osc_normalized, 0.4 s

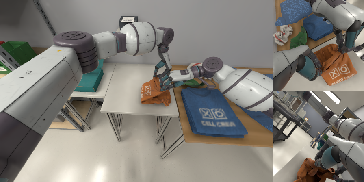R 638 -165 142, 10 47 -88, -6 88 47, 0, tips 21 47 154, 30 65 156, 5 60 155. L 774 -141 124, -9 50 -86, 4 87 50, 1, tips 22 -48 152, 30 -69 153, 6 -70 153. Base. Head 0 48. Camera 217 0 584, 67 0 -74, 0 -100 0

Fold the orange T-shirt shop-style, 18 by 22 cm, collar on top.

[-0.004, -0.002, 0.104, -0.037, -0.001, -0.001, 1.00, 0.000, 0.000, 0.000, 0.000, 0.000, 0.000, 0.000, 0.000, 0.000, 0.000, -0.007, 0.087, -0.034, -0.004, 0.015, 1.00, 0.000, 0.000, 0.000, 0.000, 0.000, 0.000, 0.000, 0.000, 0.000, 0.000, 0.000, 0.000, 0.000, 0.000]
